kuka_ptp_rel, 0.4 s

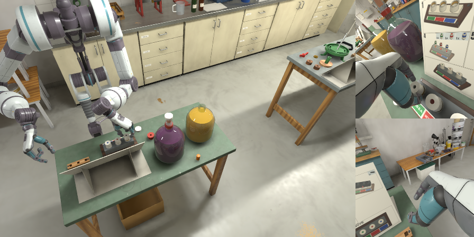R joints -9 47 -2 127 11 -51 96, 542 -346 164, 46 47 -75, 72 -70 0, 24, tips 21 27 153, 22 89 155, 8 54 93. L joints 22 7 -33 112 -28 -115 79, 542 88 102, 0 -1 -100, -51 -86 1, 23, tips 22 -28 153, 22 -89 155, 9 -55 93. Torso joints 549. Base. Camera 1442 -16 1185, -60 31 -74, 45 89 1

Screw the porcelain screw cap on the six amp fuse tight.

R: PTP_REL {A1 -0.10, A2 0.02, A3 0.08, A4 0.03, A5 0.01, A6 0.06, A7 0.02}
R: GRIP(24.3)
L: PTP_REL {A1 0.02, A2 -0.03, A3 -0.28, A4 -0.07, A5 -0.43, A6 -0.14, A7 0.10}
L: GRIP(19.0)
L: SET_thumb({thumb_x 0.1, thumb_y -3.8, thumb_z 0.0})
L: SET_index({index_x 0.2, index_y 3.5, index_z 0.4})
